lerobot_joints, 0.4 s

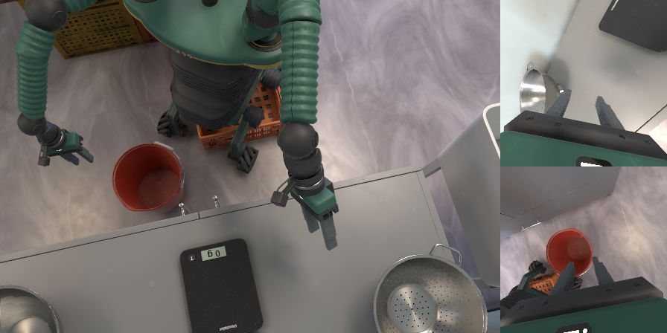R joints 12 67 6 72 8 42 -47, 595 -222 547, 3 19 -98, 53 -83 -14, 40. L joints 50 22 25 88 -37 38 -39, 555 557 930, 42 49 -77, -37 -68 -63, 56. Torso joints 422. Camera 718 469 1857, -25 -13 -96, -43 90 -1
{"right_j1.pos": 11.7, "right_j2.pos": 66.6, "right_j3.pos": 6.1, "right_j4.pos": 72.2, "right_j5.pos": 8.0, "right_j6.pos": 41.5, "right_j7.pos": -47.4, "right_grip.pos": 37, "left_j1.pos": 49.8, "left_j2.pos": 22.4, "left_j3.pos": 24.6, "left_j4.pos": 88.1, "left_j5.pos": -36.7, "left_j6.pos": 37.7, "left_j7.pos": -38.8, "left_grip.pos": 51, "t1.pos": 422.2}

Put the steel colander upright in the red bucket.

{"right_j1.pos": 11.7, "right_j2.pos": 66.6, "right_j3.pos": 6.1, "right_j4.pos": 72.2, "right_j5.pos": 8.0, "right_j6.pos": 41.6, "right_j7.pos": -47.4, "right_grip.pos": 37, "left_j1.pos": 52.2, "left_j2.pos": 32.3, "left_j3.pos": 21.7, "left_j4.pos": 70.6, "left_j5.pos": -36.2, "left_j6.pos": 41.8, "left_j7.pos": -44.6, "left_grip.pos": 51, "t1.pos": 422.2}
